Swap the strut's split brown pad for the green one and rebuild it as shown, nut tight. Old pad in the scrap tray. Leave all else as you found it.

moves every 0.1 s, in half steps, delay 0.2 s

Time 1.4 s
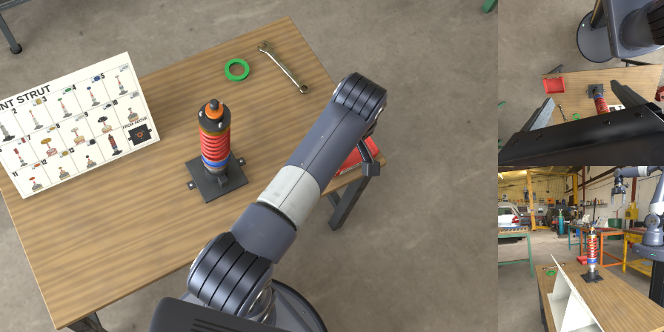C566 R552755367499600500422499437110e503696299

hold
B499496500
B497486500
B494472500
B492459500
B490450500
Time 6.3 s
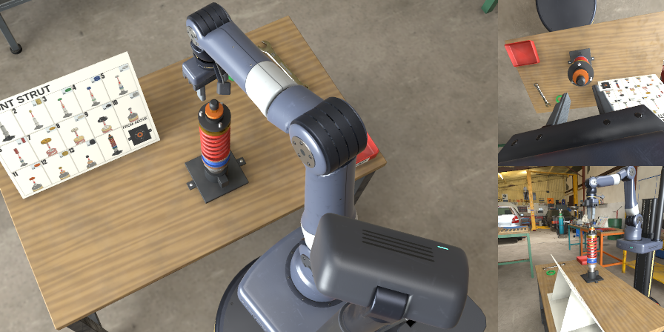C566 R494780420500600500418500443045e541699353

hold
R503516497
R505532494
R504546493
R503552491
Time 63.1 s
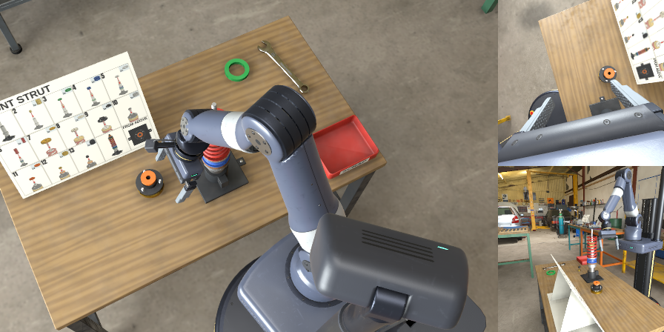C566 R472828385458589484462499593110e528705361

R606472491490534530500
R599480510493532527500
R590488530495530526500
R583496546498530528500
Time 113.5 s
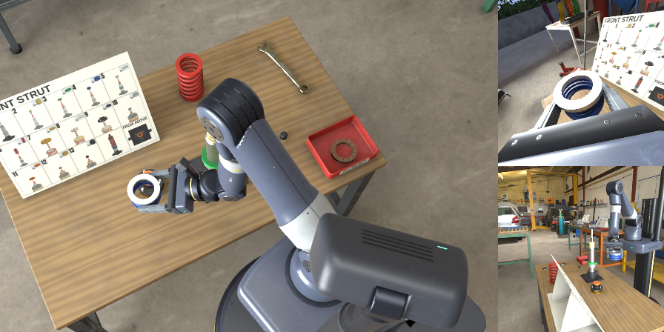C566 R453831383408538506507500600074e512722377

R554394540501512502500
R554398540500510500500
R557400544500510500500
R560404549501512502500
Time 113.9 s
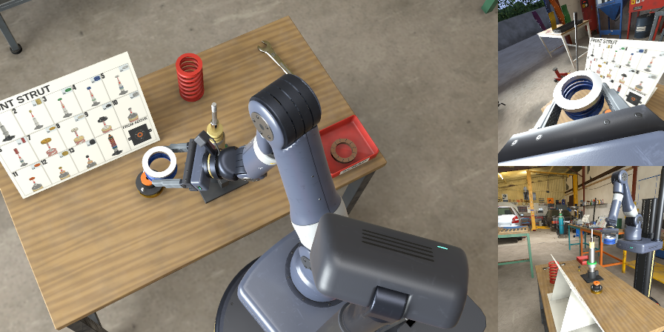C566 R466806393409538515516500599074e534704363

R562410555501512502500
R567424564502510499500
R574438572502510499500
R572466575500512500500
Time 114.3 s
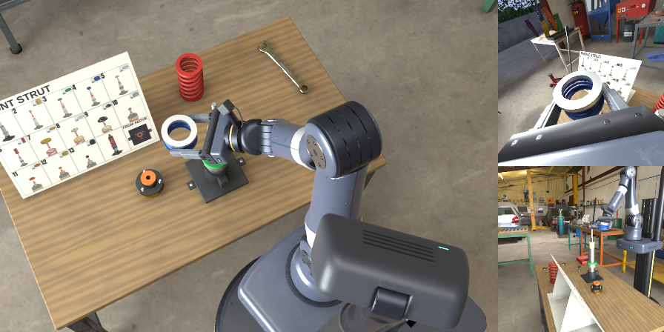C566 R480787404410538522524500597074e550696346

R563494571500510500500
R540520551501506502500
R518538526501504502500
R504564507
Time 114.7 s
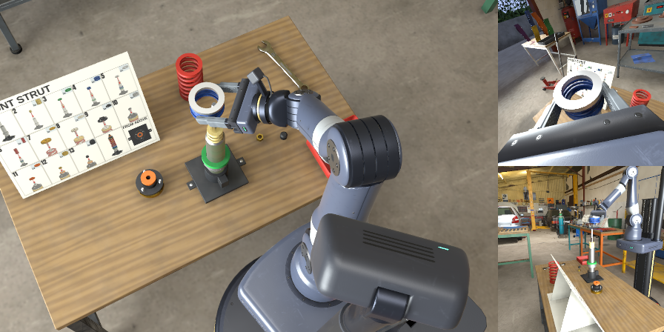C566 R492784417412538528530500595074e553697350

R502588501
R501604502
R500602500
R501582498
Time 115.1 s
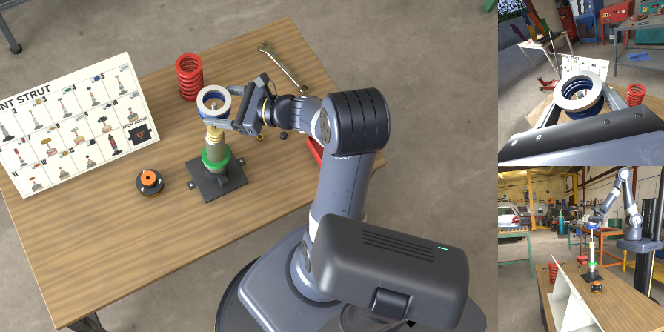C566 R493800419412537529531500595074e550704369

R501550498
R501522498
hold
hold
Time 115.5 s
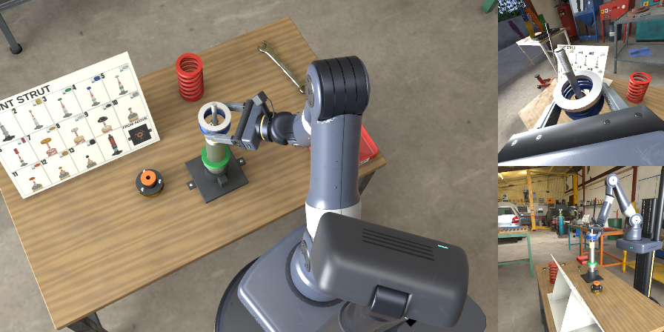C566 R493815419412537529531500595074e548712383

hold
R502498499
R502500499
R502514499
R501530498
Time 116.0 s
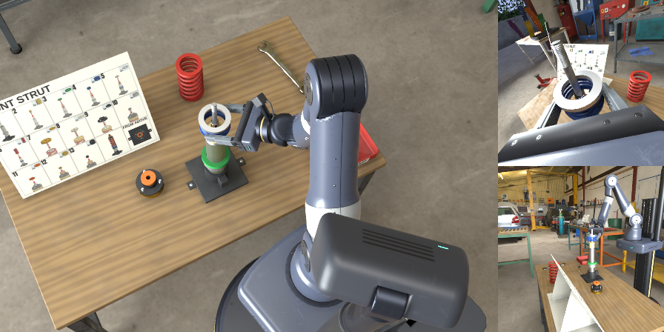C566 R493816419412537529531500595074e548712383

R499550498
R499562498
R501554498
R501540498
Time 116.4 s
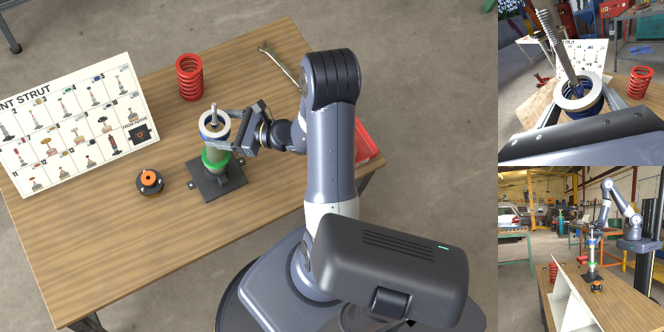C566 R493826419412537529531500595074e546720393

R502538499
R501546498
R501568498
R502588499
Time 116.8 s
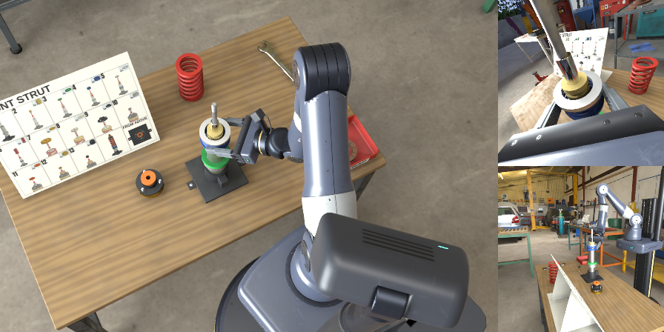C566 R493836419412537529531500595074e545730402

R501584498
R501568498
R501546498
R502524499
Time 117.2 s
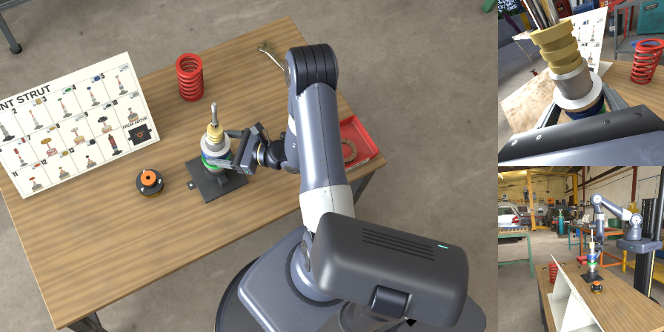C566 R493854419412537529531500595074e543748413

R501512498
R502508499
hold
R502502499500500500500
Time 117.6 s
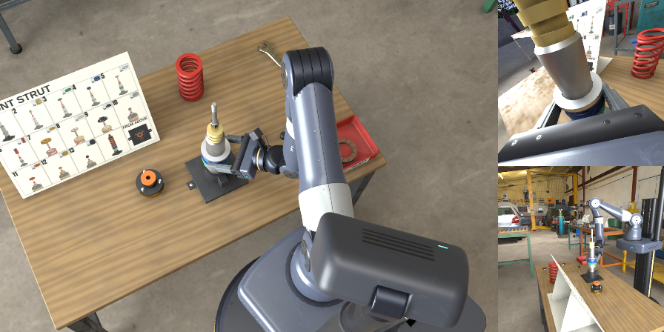C566 R493858419412537529531500595074e543753415

hold
hold
R502498499500500500500
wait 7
R499498498500500500518
hold
hold
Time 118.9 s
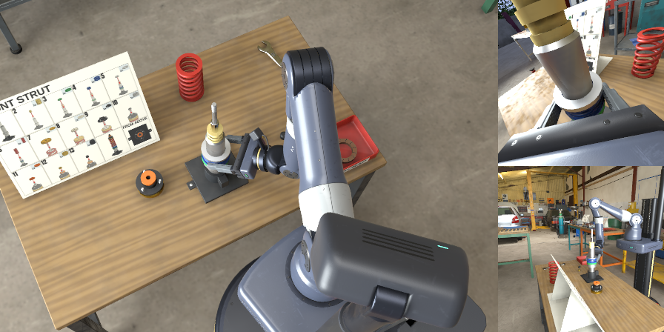C566 R493858419412537529531500595074e543753415

R502500499
hold
hold
hold
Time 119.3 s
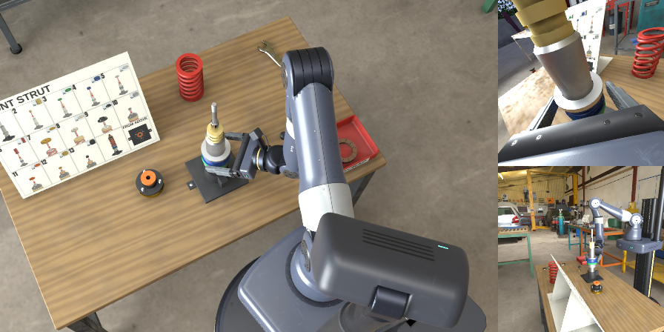C566 R493858419412537529531500595092e543753415

hold
hold
R499500498
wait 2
R503498497
R519500492
R538502489500500500518
R568502490
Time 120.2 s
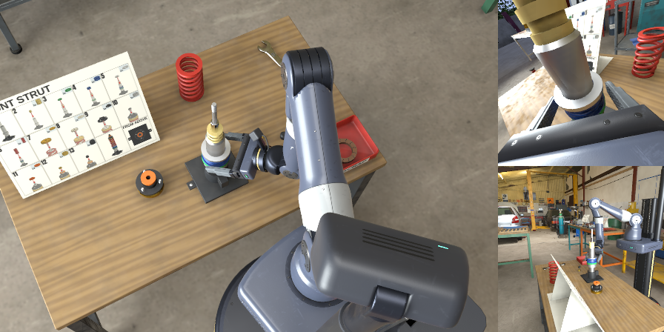C566 R494858418412537529531500595092e545753415

R588502501
R589506538
R570512579
R538516606
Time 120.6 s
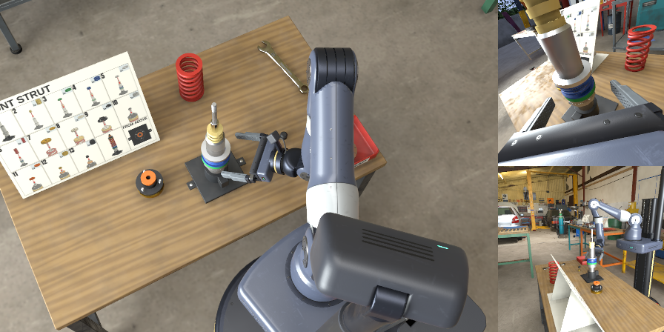C566 R509858419412537529532501595110e564754416

R507516615501502498500
R475518614501504498500
R451518610500508500500
R438518606500510500500
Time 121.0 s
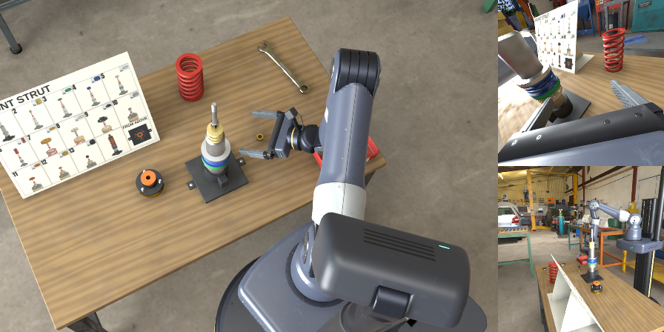C566 R515862442412538529532500595110e565757417

R433518605500512500500
R438518600500512500500
R441516597502512499500
R453512572502510499500
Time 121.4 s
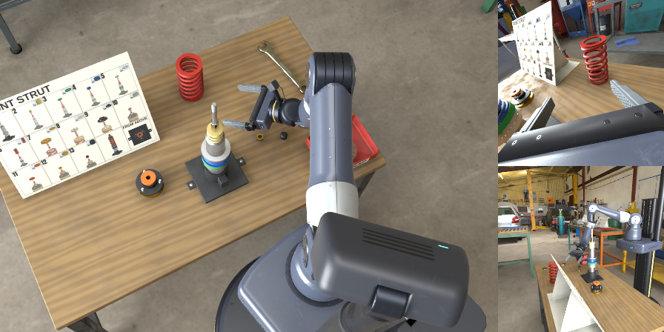C566 R502866465414538535538501593110e552765420

R466508546500508500500
R483502520
hold
R499498498
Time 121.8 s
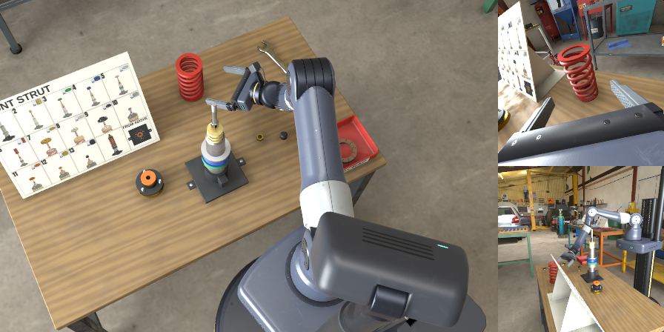C566 R493869479416538540543501590110e546771420

hold
R498498499
R485500505
R469502514502500501500
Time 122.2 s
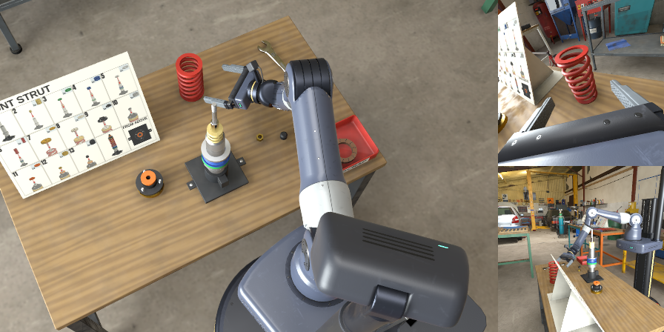C566 R493869479416538540543500590110e546771420

R445506525
R426508532500500500500
R423508535
R434506530
